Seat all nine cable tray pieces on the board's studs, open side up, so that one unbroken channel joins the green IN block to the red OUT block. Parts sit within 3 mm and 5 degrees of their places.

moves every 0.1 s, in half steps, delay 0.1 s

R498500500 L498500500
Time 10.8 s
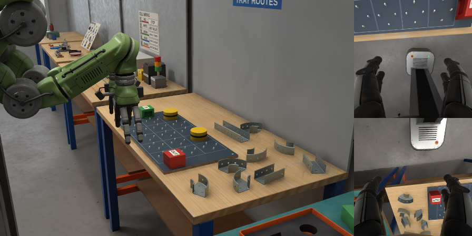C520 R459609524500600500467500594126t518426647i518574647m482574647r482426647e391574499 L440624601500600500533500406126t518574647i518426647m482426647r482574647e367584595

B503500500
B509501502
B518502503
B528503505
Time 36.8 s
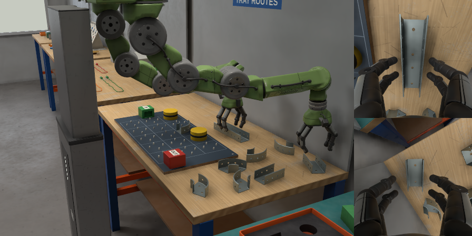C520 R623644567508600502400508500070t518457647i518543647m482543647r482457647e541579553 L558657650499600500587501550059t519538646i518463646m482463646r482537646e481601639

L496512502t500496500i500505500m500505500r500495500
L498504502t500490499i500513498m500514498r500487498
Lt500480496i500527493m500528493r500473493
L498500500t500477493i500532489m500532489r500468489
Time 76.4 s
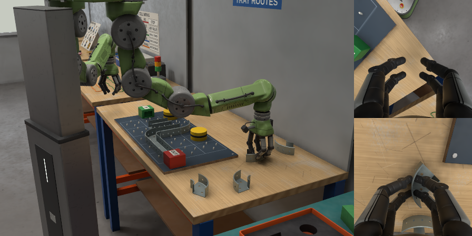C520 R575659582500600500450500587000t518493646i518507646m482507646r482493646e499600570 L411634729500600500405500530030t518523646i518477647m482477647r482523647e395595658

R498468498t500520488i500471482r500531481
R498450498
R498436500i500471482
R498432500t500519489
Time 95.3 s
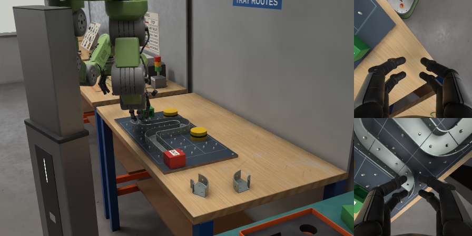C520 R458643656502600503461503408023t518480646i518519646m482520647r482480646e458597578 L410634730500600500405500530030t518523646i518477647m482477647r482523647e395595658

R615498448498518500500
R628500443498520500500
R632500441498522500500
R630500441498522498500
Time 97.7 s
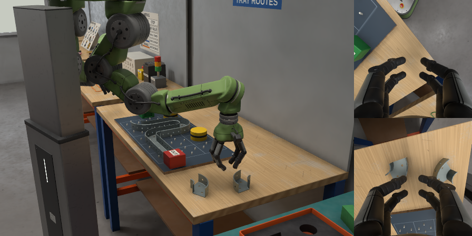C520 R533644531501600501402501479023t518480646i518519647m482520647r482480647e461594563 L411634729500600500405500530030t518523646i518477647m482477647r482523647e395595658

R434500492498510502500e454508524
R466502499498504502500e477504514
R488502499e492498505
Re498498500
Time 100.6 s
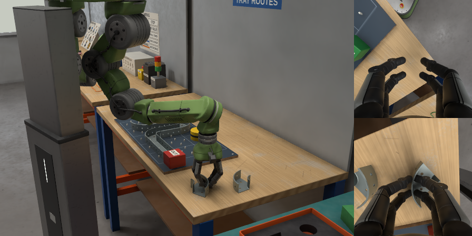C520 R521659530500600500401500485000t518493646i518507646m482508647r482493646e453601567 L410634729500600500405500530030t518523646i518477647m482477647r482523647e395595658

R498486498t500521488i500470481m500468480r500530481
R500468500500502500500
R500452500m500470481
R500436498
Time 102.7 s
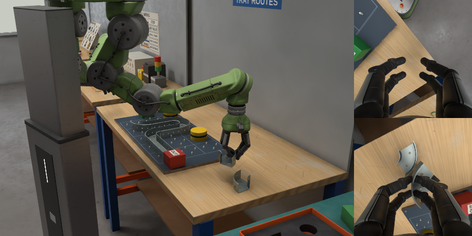C520 R547641554498600500400498495000t518493646i518506646m482506646r482493646e473596563 L411634729500600500405500530030t518523646i518477647m482477647r482523647e395595658

R494500640502510498500
R486498637502508500500
R472500636502508500500
R462500633502510500500
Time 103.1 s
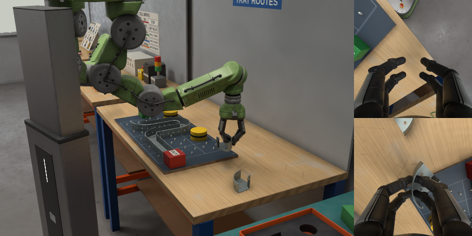C520 R545641584499600499400499502000t518493646i518506646m482506646r482493646e473598568 L410634729500600500405500530030t518523646i518477647m482477647r482523647e395595658

R450498630504510500500
R439498627504510500500
R427500622504510500500
R422498616502508500500e488500521 Le500502500
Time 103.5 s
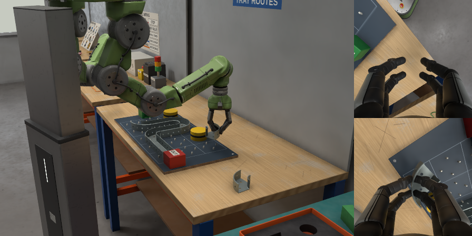C520 R534641611499600500400499509000t518494646i518506646m482506646r482493646e472601573 L410634729500600500405500530030t518523646i518477647m482477647r482523647e395595658

R414498609502508502500
R408500606502510502500
R406500604504510502500e491502529 Le500502502
R406498604504510502500e493500538
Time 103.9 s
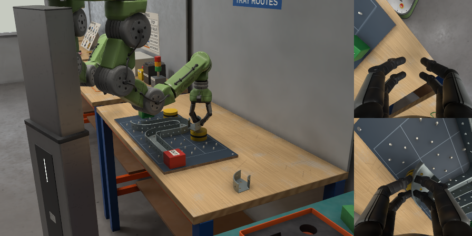C520 R516641635499600499401499516000t518494646i518506646m482506646r482493646e470600579 L410634729500600500405500530030t518523646i518477647m482477647r482523647e395596658

R406498604502510502500e496502548
R405500602502508502500e495504556 Le500492500
R404498604504508502500e493498560
R405498602504510502500
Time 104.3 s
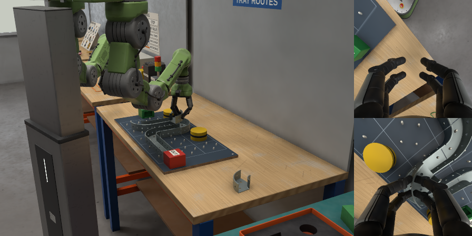C520 R497642657499600499402499522000t518494646i518506646m482506646r482493646e468600591 L410634730500600500405500530030t518523646i518477647m482477647r482523647e395595658

R405498602502510502500
R407496600502508502500
R414498591504508502500
R423500578504508502500
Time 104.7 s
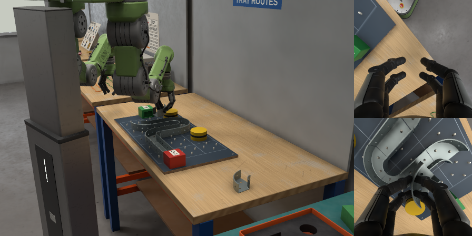C520 R477642679498600499404498528000t518494646i518506646m482506646r482493646e465598608 L410634730500600500405500530030t518523646i518477647m482477647r482523647e395595658

R443512555504506502500
R465524531
R483538511
R496544502
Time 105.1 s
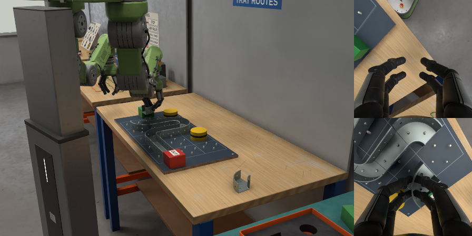C520 R467646690497600500405498532000t518494646i518506646m482506646r482493646e462598614 L410634730500600500405500530030t518523646i518477647m482477647r482523647e395595657

R500536496
R500518496
R500506498
hold
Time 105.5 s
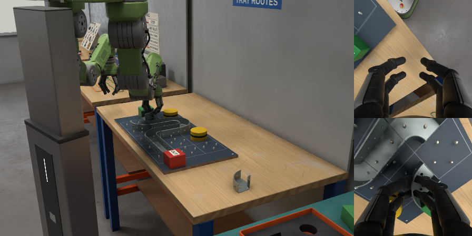C520 R466652690497600501405497532000t518494646i518506646m482506646r482493646e462600614 L410634730500600500405500530030t518523646i518477647m482477647r482523647e395595658

hold
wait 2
R500498496
R501498494
hold
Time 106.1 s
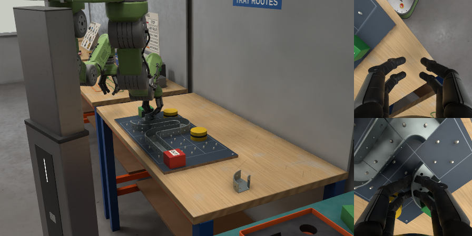C520 R467652690497600501405497532000t518494646i518506646m482506646r482493646e462600613 L410634730500600500405500530030t518523646i518477647m482477647r482523647e395595658

hold
hold
R498498500
R496500502
R496502502
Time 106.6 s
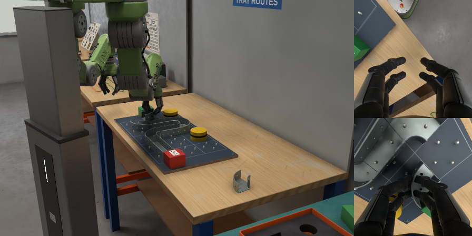C520 R466652690497600501405497532000t518494646i518506646m482506646r482493646e462600614 L410634730500600500405500530030t518523646i518477647m482477647r482523647e395595658

R496504500
R498508498
R500510498
R500512498
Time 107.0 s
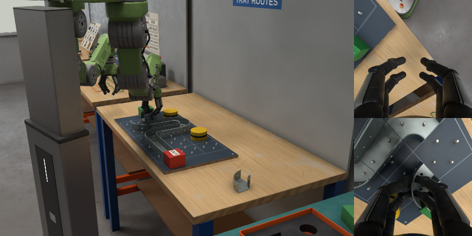C520 R466654691497600501405497532000t518494646i518506646m482506646r482493646e462600614 L410634730500600500405500530030t518523646i518477647m482477647r482523647e395595658

R498512496
R500510496
hold
R500500496
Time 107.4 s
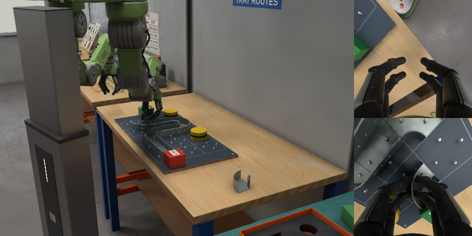C520 R466656691497600501405497532000t518494646i518507646m482506646r482493646e462601614 L410634730500600500405500530030t518523646i518477647m482477647r482523647e395595658

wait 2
Rt500510495i500484492m500484492r500516492
R500498496t500499500i500499500m500499500r500501500
R500496496i500501500m500501500r500499500
R500494498t500499500i500501500m500501500r500499500
R500490498t500498499i500501499m500501499r500499499
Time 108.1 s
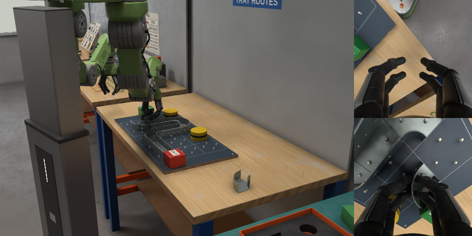C520 R466656691497600501405497532001t518492646i518509647m482508647r482491647e462601614 L410634730500600500405500530030t518523646i518477647m482477647r482523647e395595658

R500482498i500501499m500502499r500498499
R500464498t500491500i500509499m500510499r500491499
R500450496t500490501i500512500m500511500r500489500
R503446494i500509501r500491501
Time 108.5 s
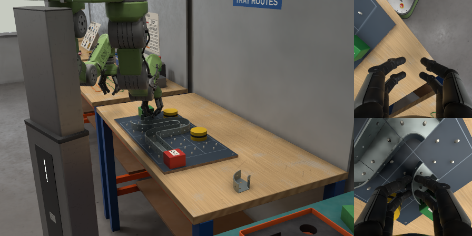C520 R466651691497600501405497532011t518486646i518514646m482514646r482487645e462599614 L410634730500600500405500530030t518523646i518477647m482477647r482523647e395595658

R509454487m500504501
R525470468r500499501
R545488446t500499500
R565496423498498498500
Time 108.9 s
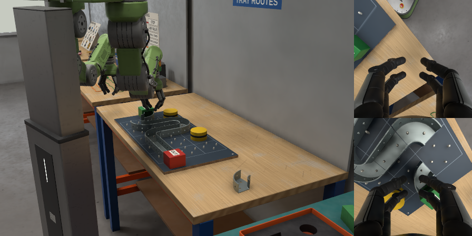C520 R470643687497600502405497532024t518481646i518520647m482520647r482480647e464599609 L410634730500600500405500530030t518523646i518477647m482477647r482523647e395595658

R581500405
R588500395498498500500
R590500391498498500500
R590500393498498498500
